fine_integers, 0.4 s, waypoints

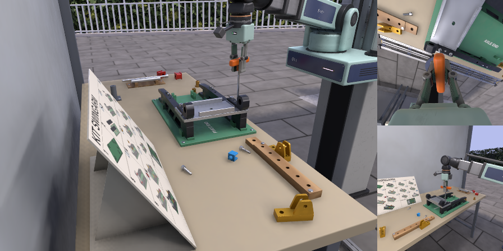R 570 181 1017, -2 -1 -100, 42 -91 0, 16. Base. Camera 1010 989 1237, -28 -86 -43, -95 32 -3
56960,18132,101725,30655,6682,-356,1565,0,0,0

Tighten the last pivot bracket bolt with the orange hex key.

56644,18402,101705,23743,20360,-289,0,-1,-13,0
